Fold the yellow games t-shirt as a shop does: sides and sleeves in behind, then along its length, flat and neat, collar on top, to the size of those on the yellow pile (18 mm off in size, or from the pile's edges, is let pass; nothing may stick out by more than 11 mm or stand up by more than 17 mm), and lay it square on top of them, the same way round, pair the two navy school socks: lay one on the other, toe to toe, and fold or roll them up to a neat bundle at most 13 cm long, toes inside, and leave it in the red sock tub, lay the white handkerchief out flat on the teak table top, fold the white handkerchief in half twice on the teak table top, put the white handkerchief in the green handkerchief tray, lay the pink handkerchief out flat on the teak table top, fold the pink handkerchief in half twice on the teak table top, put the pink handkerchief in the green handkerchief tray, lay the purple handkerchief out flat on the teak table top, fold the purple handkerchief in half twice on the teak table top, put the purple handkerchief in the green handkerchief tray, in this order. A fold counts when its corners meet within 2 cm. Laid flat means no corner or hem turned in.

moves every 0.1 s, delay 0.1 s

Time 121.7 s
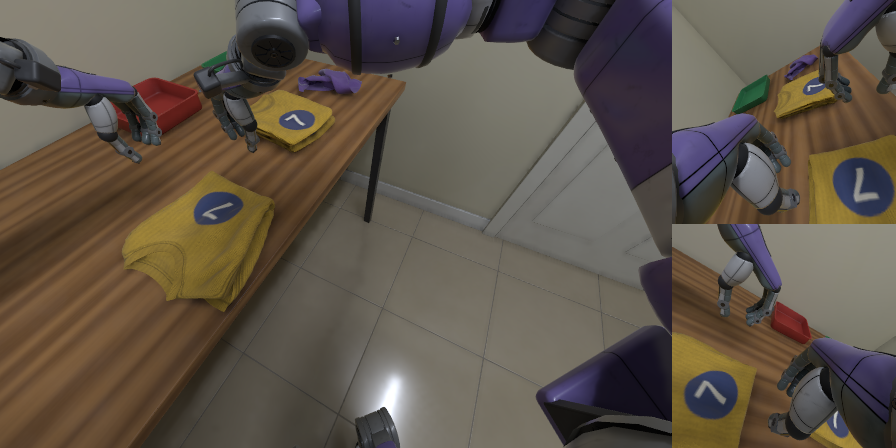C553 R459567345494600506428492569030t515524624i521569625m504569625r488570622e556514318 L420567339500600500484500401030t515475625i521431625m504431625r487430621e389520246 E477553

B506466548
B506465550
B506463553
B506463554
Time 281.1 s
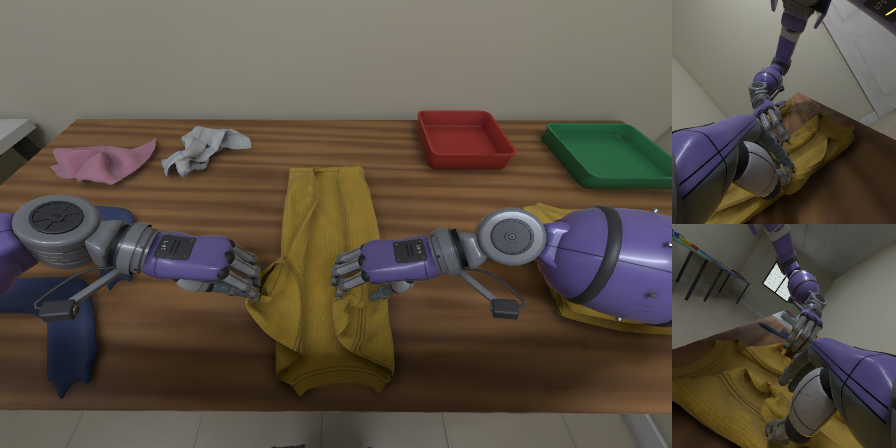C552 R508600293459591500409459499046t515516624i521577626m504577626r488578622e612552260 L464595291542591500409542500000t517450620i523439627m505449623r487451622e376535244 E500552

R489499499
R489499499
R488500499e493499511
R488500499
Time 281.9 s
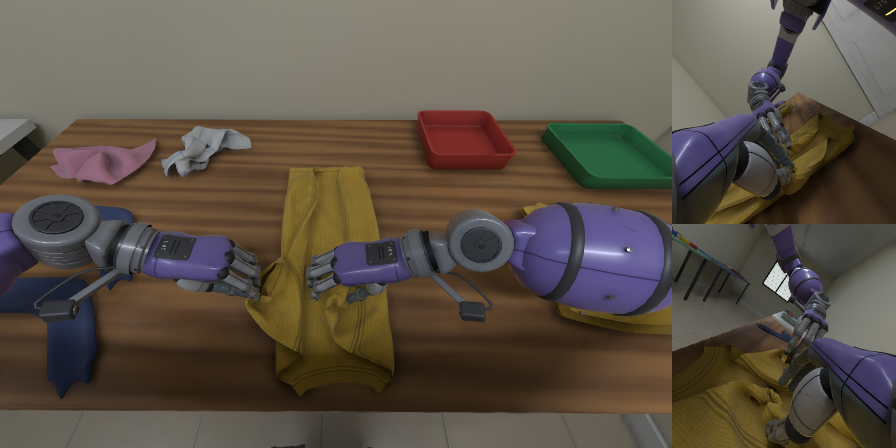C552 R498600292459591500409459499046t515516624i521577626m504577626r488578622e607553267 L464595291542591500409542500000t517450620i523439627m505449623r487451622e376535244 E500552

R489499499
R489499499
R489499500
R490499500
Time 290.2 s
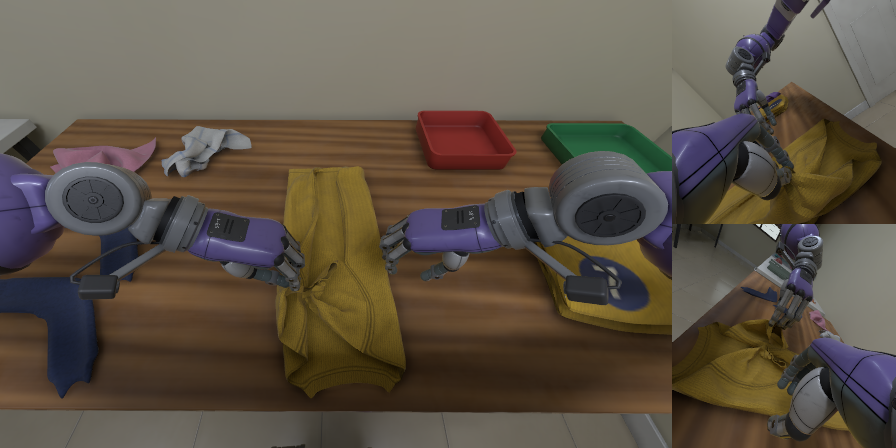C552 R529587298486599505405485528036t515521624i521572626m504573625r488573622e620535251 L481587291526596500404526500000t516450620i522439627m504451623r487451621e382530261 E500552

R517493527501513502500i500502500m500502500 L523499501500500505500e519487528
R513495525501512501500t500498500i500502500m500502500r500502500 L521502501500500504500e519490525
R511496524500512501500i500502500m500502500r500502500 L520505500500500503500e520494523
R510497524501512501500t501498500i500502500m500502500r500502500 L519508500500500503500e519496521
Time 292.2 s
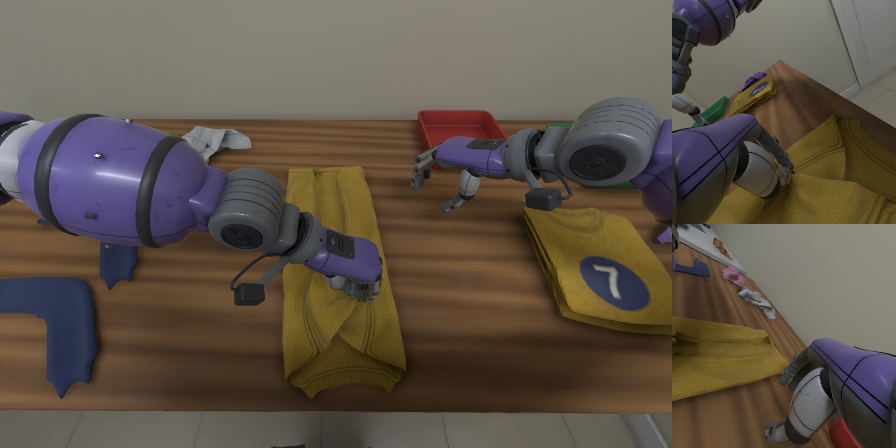C552 R542582331486598515434479572049t515515624i521579626m504579625r488580622e618533255 L507599292511599500401511499000t516450620i522439627m504451623r487451621e408527289 E500552

L503504500500500499500t503480488i498525489m501503497r500497500
L503502500500500498500t500497499i499514495m501497500r500495500
L502500501500500498500t498516504i499501498m500488502r500492500
L502500500500500498500t498514504i498504498m500492502
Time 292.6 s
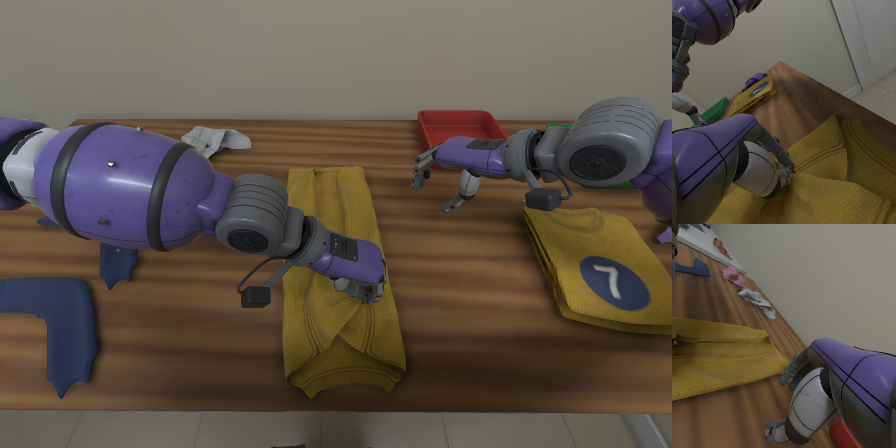C552 R542582331486598515434479572049t515515624i521579626m504579625r488580622e618533255 L509600292513599500401513499000t517451620i523439627m504449623r487447621e409529289 E500552

L503500500500500498500t498521504i498499498m500487502r500491500
L503500500500500498500t499511502i499499500m500496501r500495500
L504500500500500497500t500509500i500493500m500493500r500492500
L505500500500500497500t500501500i500496501m500499500r500497500
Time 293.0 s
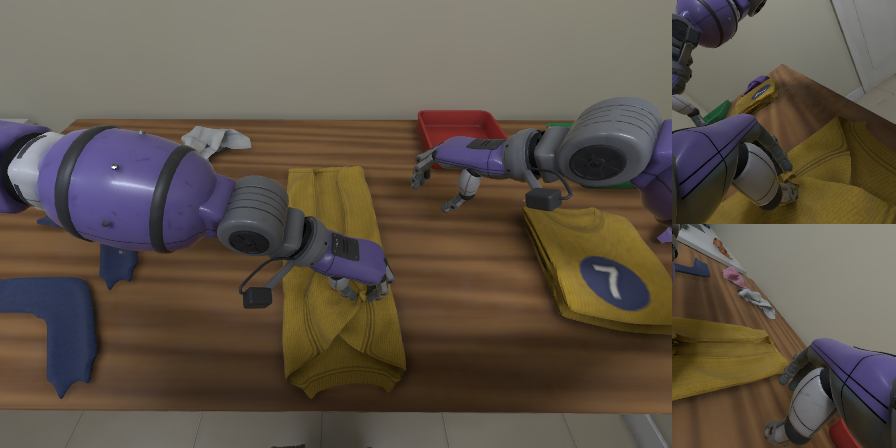C552 R542582331486598515434479572049t515515624i521579626m504579625r488580622e618533255 L510600292516599500401516499018t515471625i520439625m504437625r487438621e409530289 E500552

L507501500500500497500t500502499i501494500m500496500r500495500
L509501500500500497500t500501500i500497500
L510500501500500496500t500503500i500497500m500497500r500496500
L510499501500500496500i500498500m500498500
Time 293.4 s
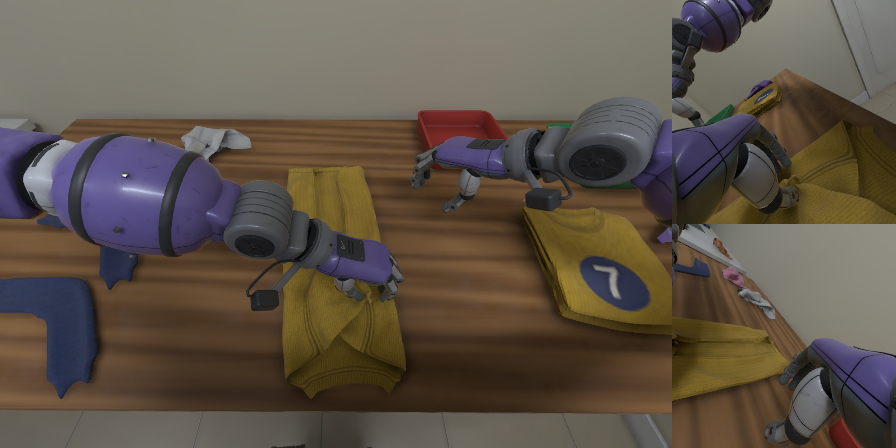C552 R542582331486598515434479572049t515515624i521579626m504579625r488580622e618533255 L513601292520598500402520499025t515473624i521433625m504433625r487433621e410533290 E500552

L511499501
L511499500500500498500t500501500i500499500m500499500r500499500
L509498500500500498500m500499500
L507497501501500498500t500501500i500499500m500499500r500499500
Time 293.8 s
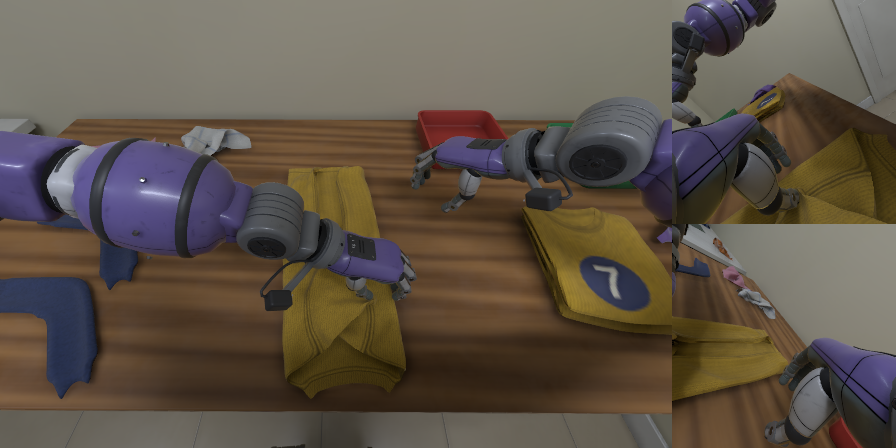C552 R542582331486598515434479572049t515515624i521579626m504579625r488580622e618533255 L518600292524597500403524499029t515475624i521431625m504431625r487430621e413535291 E500552

L505495502501499499500m500499500
L502492502500498499500t500502500i500498500m500499500r500499500
L500488502500497500500m500499500r500499500
L500485503500496501500m500498500r500498500
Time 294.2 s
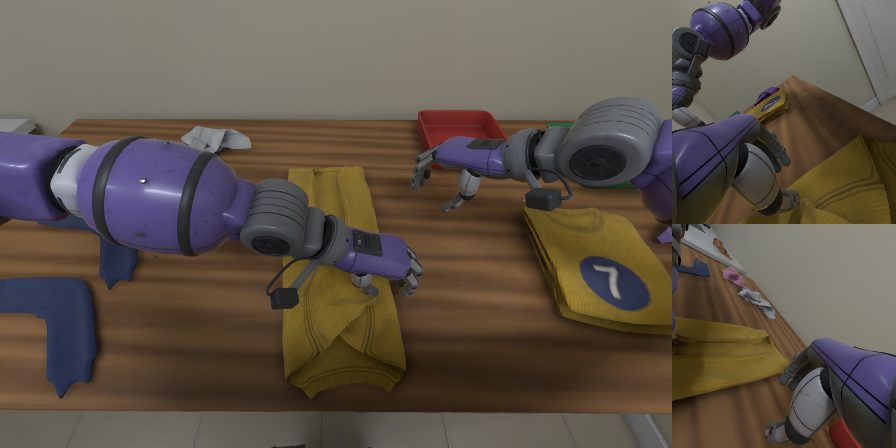C552 R542582331486598515434479572049t515515624i521579626m504579625r488580622e618533255 L520597293526597501403526498031t515476624i521430625m504430625r487429621e413536291 E500552

L500484504500496501500i500499500r500499500e501488501
L499484506500496501500t500502500i500498500m500498500r500498500e498487500
L496484508500495501500r500499500
L492486510499494501500t500502500i500498500m500498500r500498500
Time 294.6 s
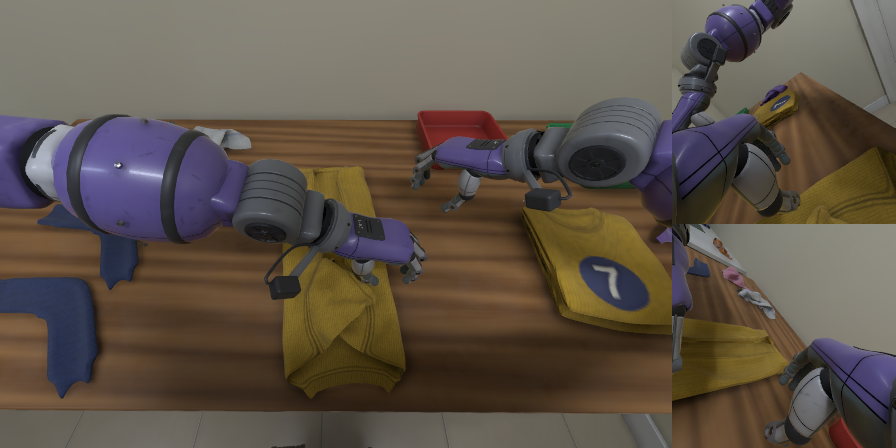C552 R542583331486598515434479572049t515515624i521579626m504579625r488580622e618534255 L519591296524597502403524492035t515478624i521428625m504428625r487428622e412532291 E500552

L487487512499493501500m500499500
L482487515500492502500t501502500i500499500m500498500r500498500
L478487517500492502500i500499500m500499500
L474487518500492502500t500502500i500498500m500498500r500498500
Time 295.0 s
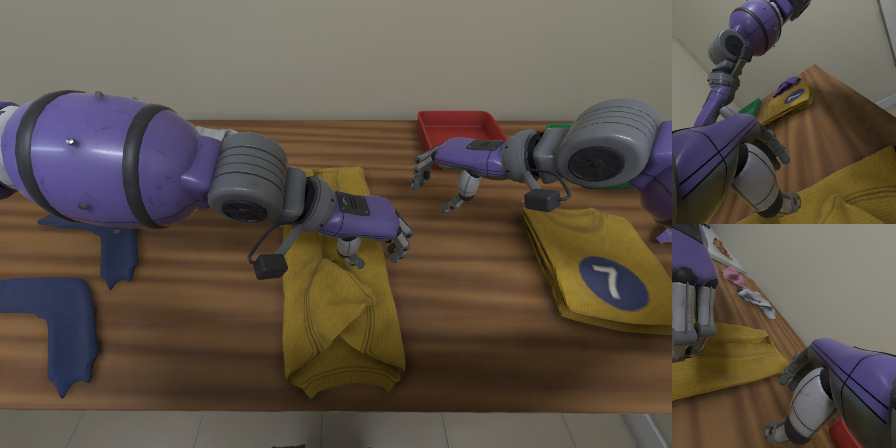C552 R542583331486598515434479572049t515515624i521579626m504579625r488580622e618534255 L513585301522598504404522481038t515480624i521426625m504426625r487426622e408529288 E500552

L470490517500490501500m500499500r500499500
L467493516500488500500t500502500m500498500r500499500
L463494516500486500500i500499500m500499500r500499500
L461495517500486500500t500502500i500499500m500499500r500498500e475496474
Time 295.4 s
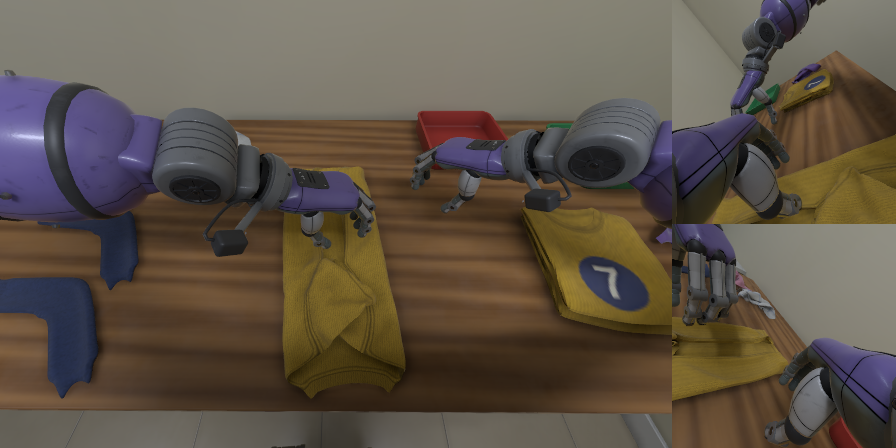C552 R542583331486598515434479572049t515515624i521579626m504579625r488580622e618534255 L500581309520598507408521466042t515481624i521425625m504424625r487424622e398526281 E500552

L460496519500485500500i500499500m500499500e476497473
L461498519500485500500t500502500i500498500e479499474
L461500520500486501500m500499500r500499500
L460500521500487501500m500499500r500499500
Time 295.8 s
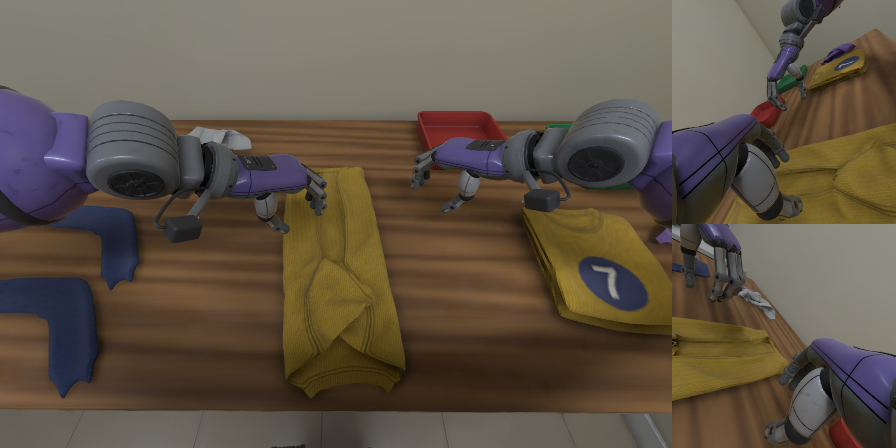C552 R542583331486598515434479572049t515515624i521579626m504579625r488580622e618534255 L483580317518598511418521447045t515483624i521423625m504423625r487423622e388526269 E500552

L462500520500488500500t500501500m500499500
L463501520500488500500t500501500i500499500m500498500r500499500
L465502520500488500500m500499500
L467502520500488501500t500502500i500499500m500499500r500498500
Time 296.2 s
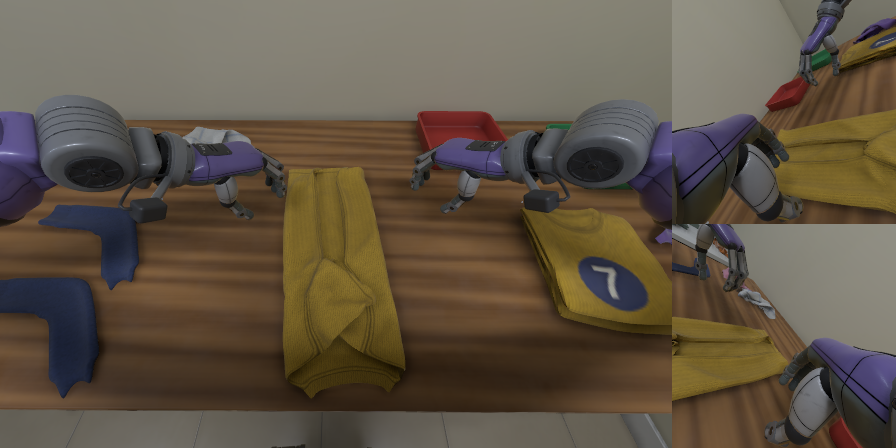C552 R542583331486598515434479572049t515515624i521579626m504579625r488580622e618534255 L466580326516598514429521433048t515484624i521422625m504421625r487422622e382527260 E500552

L471502519500489501500t500501500i500499500r500499500
L475503516500491500500
L485502509500494500500
L495500503
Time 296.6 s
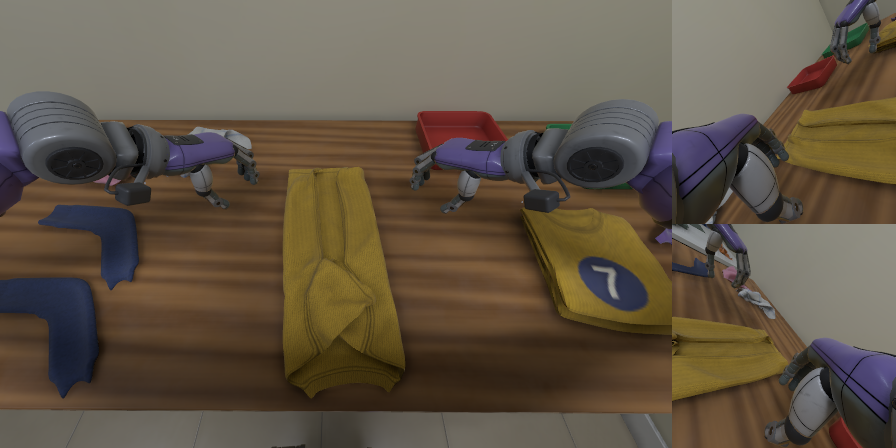C552 R542583331486598515434479572049t515515624i521579626m504579625r488580622e618534255 L454582333513598516440521423049t515485624i521421625m504421625r487420621e380527256 E500552

hold
hold
R494501508500502499500 L505501507500499500500
R487502516499503499500 L510503514499497501500e509497518
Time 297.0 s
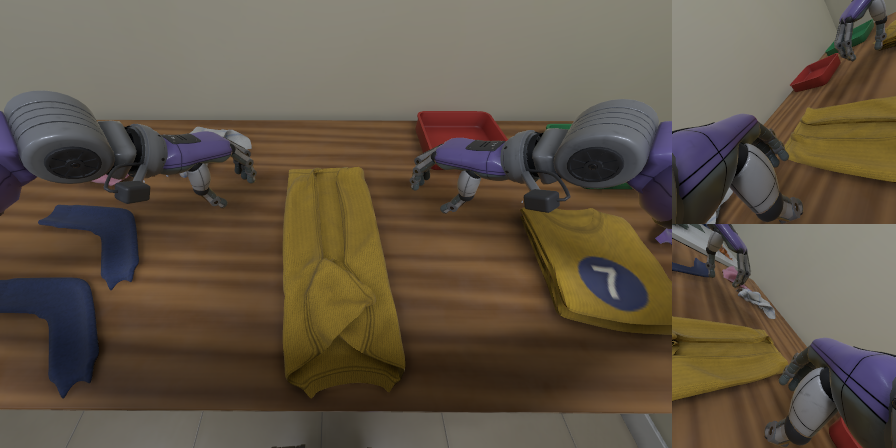C552 R542583332486598515434479572049t515515624i521579626m504579625r488580622e618534255 L454581334513598516441521422049t515485624i521421625m504421625r487420621e380528256 E500552

R481503522498504499500 L513504520498496501500e513497524
R479503525498505499500m500499500r500499500 L515504522498495501500e516497527
R477504526498505498500 L517505523498494501500
R476504528498506498500t500501500 L518505526498493502500t500499500i500501500m500501500r500501500
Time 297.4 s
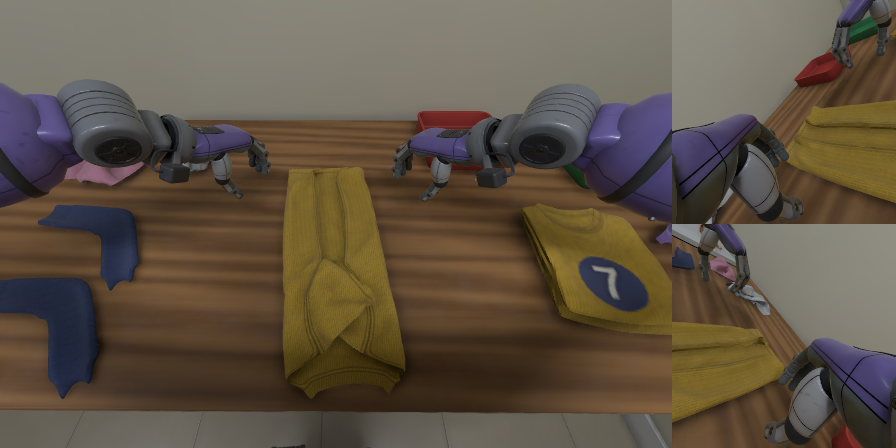C552 R533584341488598513439483577049t515515624i521579626m504579625r488580622e612535266 L460583342510598514445517418049t515485624i521421625m504421625r487420621e385526265 E500552

R475505530498507498500 L518506527498492502500
R474507531497507498500i500499500 L519508528497492501500
R475507530497508498500 L518508527497492501500
R476507529498508498500t500501500r500499500 L518509526497491502500t500499500
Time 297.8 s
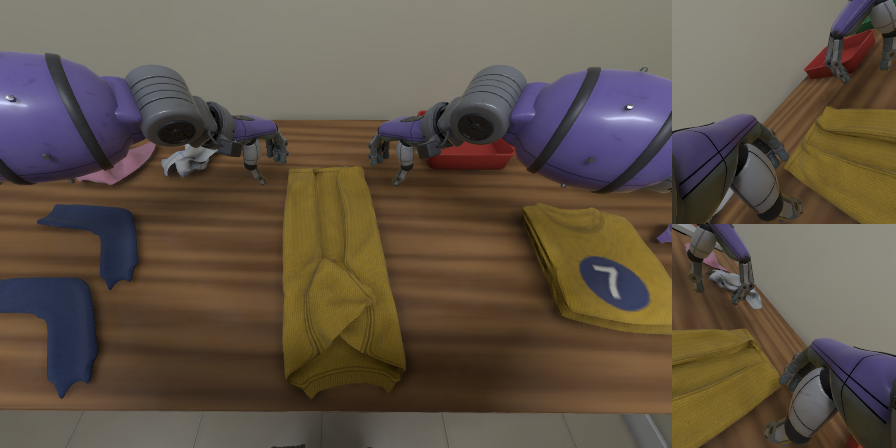C552 R523586354493599509446488583048t515515625i521578626m504578625r488579622e600537280 L468586354507599510455512412048t515485624i521422625m504422625r487421622e395527278 E500552

R479508525498508498500m500499500e469500522 L515510522497491502500
R481509522497508498500i500499500 L514510520497491502500r500501500
R484509519497509498500 L511510518497490502500i500501500m500501500
R488510516497508498500 L509511515498491502500e522502514
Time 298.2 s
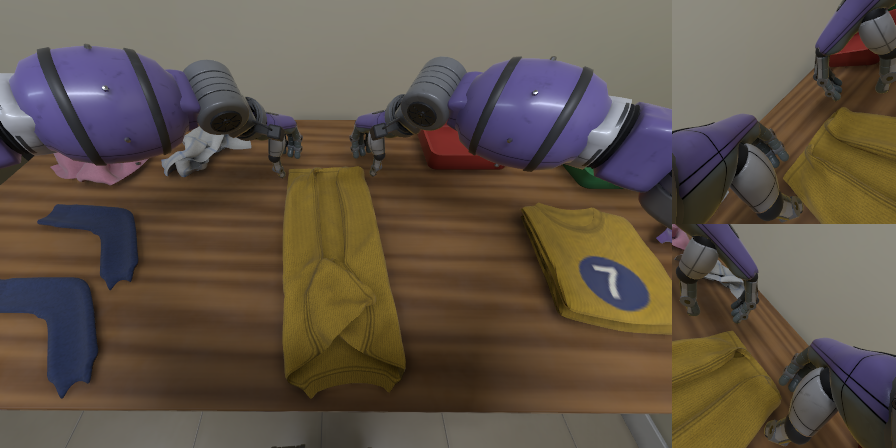C552 R514590364496600505456494590047t515516625i521577626m504578625r488578622e586538290 L474590363503600506467506406047t515484624i521422625m504422625r487422622e407529288 E500552

R492509512498506498500 L507511511498493502500e519501511
R494509509499504498500 L505509508498495501500
R495509507499503499500 L504510507499497501500
R496510505499503499500 L502510506499498501500
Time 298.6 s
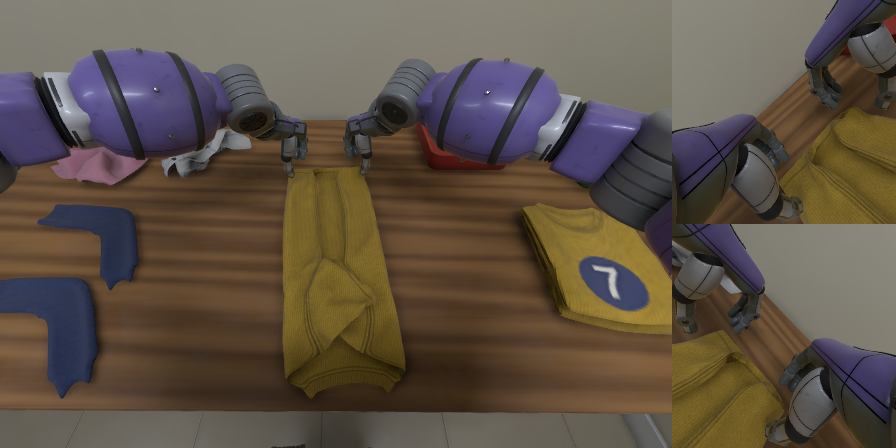C552 R511594369499600502464498593046t515516625i521577626m504578625r488578622e577539295 L477595367501600502476502403046t515484624i521423625m504423625r487422622e415530293 E500552

R497508504 L501509504499498500500
R498508503499502500500 L501509503499498500500
R499507502 L501507502
R500506501 L501505501
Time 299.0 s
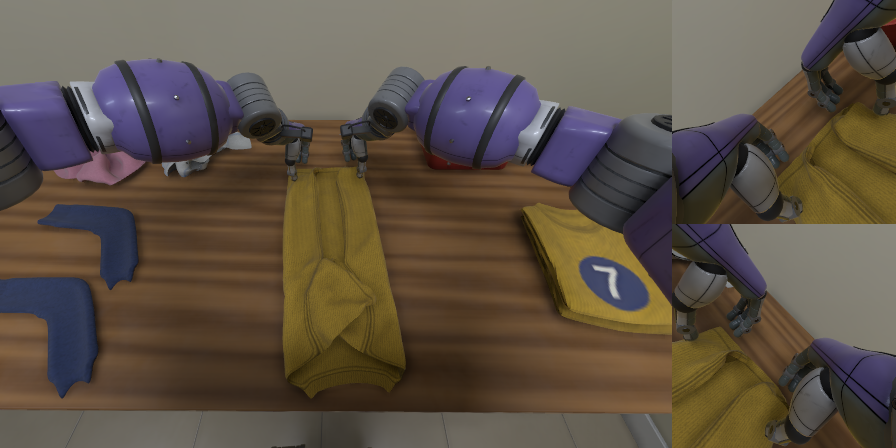C552 R510598370500600500467500594046t515516625i521577626m504578625r488578622e573541296 L477599369500600501479501402046t515484624i521423625m504423625r487422622e418532294 E500552

R501503500500501499500 L500503500500499500500
hold
R499499500500500500500
hold
